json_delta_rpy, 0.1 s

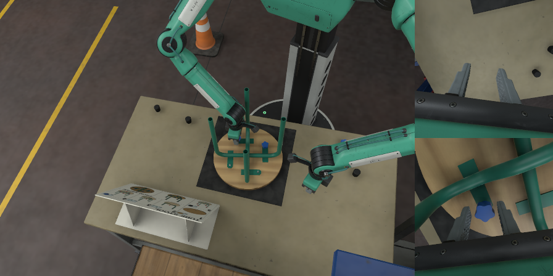R 381 -104 49, -3 1 -100, 96 30 -2, 42. L 508 289 267, -1 -1 -100, -100 7 1, 42. Base. Camera 1001 336 1431, -35 -35 -87, -55 83 -12

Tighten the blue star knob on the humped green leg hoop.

{"right": {"position": {"x": 0.6, "y": 0.3, "z": 0.8}, "rotation": {"roll": -0.1, "pitch": 0.2, "yaw": 2.9}, "grip": 0.17}}
